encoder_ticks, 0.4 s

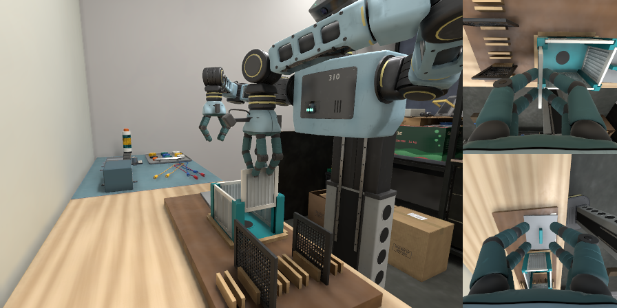R joints 100 84 -91 131 -83 96 58, 352 -300 1088, 0 1 -100, -98 18 1, 30, tips 19 -23 131, 19 23 131, -19 23 131, -19 -23 131. L joints 108 32 -108 109 -78 78 -23, 424 83 1050, 0 0 -100, -10 -99 0, 0, tips 19 9 130, 19 -7 131, -19 -8 130, -19 9 130. Torso joints 774. Base. Camera 743 501 1174, -49 -85 -17, -87 50 0
3187,3002,1016,3543,1107,3142,2710,30,19,-23,131,19,23,131,-19,23,131,-19,-23,131,3276,2417,821,3286,1159,2935,1785,0,19,9,130,19,-7,131,-19,-8,130,-19,9,130,774,0,0,2048

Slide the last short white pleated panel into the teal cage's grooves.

3187,3003,1016,3544,1107,3142,2710,30,19,-23,131,19,23,131,-19,23,131,-19,-23,131,3205,2405,774,3281,1076,2864,1804,0,19,-5,124,19,13,119,-19,12,119,-19,-11,120,774,0,0,2048
